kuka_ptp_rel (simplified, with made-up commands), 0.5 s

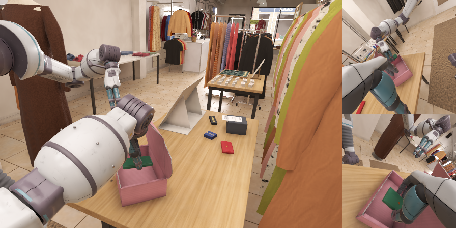R joints 86 43 -61 113 92 -72 -55, 614 -34 140, 19 7 -98, -36 93 0, 50, tips 21 21 153, 30 92 154, 6 91 155. L joints 30 64 9 139 92 -79 -25, 463 271 224, 8 0 -100, -34 94 -3, 119, tips 22 14 152, 30 -129 154, 6 -130 155. Torso joints 417. Base. Camera 729 -672 581, 0 92 -38, 100 1 4

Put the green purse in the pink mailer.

R: PTP_REL {A1 -5.11, A2 -2.80, A3 -3.16, A4 -4.92, A5 -5.09, A6 4.37, A7 -4.98}
R: GRIP(35.3)
L: PTP_REL {A1 -0.11, A2 -0.03, A3 0.10, A4 -0.03, A5 0.02, A6 -0.01, A7 -0.08}
